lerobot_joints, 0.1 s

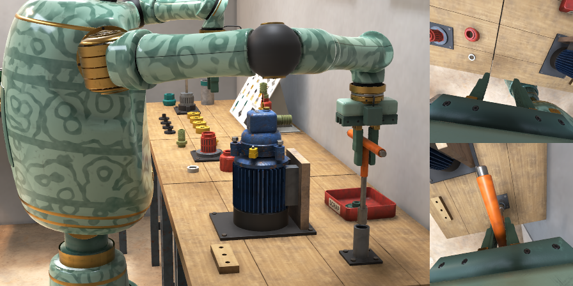R joints 106 37 -103 81 -112 99 -78, 564 -234 213, 0 1 -100, 100 0 0, 16. L joints 135 78 -116 132 140 -113 90, 344 327 279, 0 -1 -100, -1 -100 1, 49. Torso joints 322. Base. Camera 56 -1556 582, 15 96 -23, 99 -15 -1
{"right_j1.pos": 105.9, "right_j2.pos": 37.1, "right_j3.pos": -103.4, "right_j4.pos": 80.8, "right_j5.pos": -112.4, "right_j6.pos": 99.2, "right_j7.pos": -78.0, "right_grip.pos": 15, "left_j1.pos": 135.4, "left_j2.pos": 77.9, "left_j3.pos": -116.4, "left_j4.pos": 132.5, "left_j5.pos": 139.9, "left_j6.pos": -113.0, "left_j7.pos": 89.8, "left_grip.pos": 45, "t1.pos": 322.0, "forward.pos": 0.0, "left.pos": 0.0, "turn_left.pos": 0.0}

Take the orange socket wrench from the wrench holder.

{"right_j1.pos": 107.6, "right_j2.pos": 36.9, "right_j3.pos": -103.5, "right_j4.pos": 80.6, "right_j5.pos": -112.0, "right_j6.pos": 100.9, "right_j7.pos": -79.0, "right_grip.pos": 0, "left_j1.pos": 135.4, "left_j2.pos": 77.9, "left_j3.pos": -116.4, "left_j4.pos": 132.5, "left_j5.pos": 139.9, "left_j6.pos": -113.0, "left_j7.pos": 89.8, "left_grip.pos": 45, "t1.pos": 322.0, "forward.pos": 0.0, "left.pos": 0.0, "turn_left.pos": 0.0}
